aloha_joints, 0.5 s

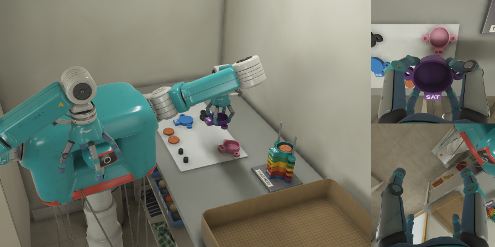R joints 113 40 -52 91 120 -116 -2, 346 -78 1313, 0 0 -100, 0 100 0, 126, tips 0 -73 123, 72 0 123, 0 72 123, -72 0 123. L joints 113 70 98 128 -104 -63 45, -55 577 1033, 0 0 -100, 80 60 0, 70, tips 0 41 123, 42 0 123, 0 -43 123, -41 0 123. Torso joints 492. Base. Camera 1149 -239 1925, -74 40 -54, 47 88 0
[1.964, 1.216, 1.707, 2.233, -1.817, -1.099, 0.793, 0.55, 0.000, 0.041, 0.123, 0.042, 0.000, 0.123, 0.000, -0.043, 0.123, -0.041, 0.000, 0.123, 1.971, 0.695, -0.908, 1.581, 2.096, -2.020, -0.039, 1.00, 0.000, -0.073, 0.123, 0.072, 0.000, 0.123, 0.000, 0.072, 0.123, -0.072, 0.000, 0.123, 0.492, 0.000, 0.000, 0.000]

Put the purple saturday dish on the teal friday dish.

[1.958, 0.895, 1.649, 2.135, -1.967, -1.306, 1.192, 0.44, 0.000, 0.020, 0.118, 0.013, 0.000, 0.114, 0.000, -0.012, 0.114, -0.012, 0.000, 0.115, 1.971, 0.695, -0.907, 1.581, 2.097, -2.020, -0.039, 1.00, 0.000, -0.073, 0.123, 0.072, 0.000, 0.123, 0.000, 0.072, 0.123, -0.072, 0.000, 0.123, 0.492, 0.000, 0.000, 0.000]
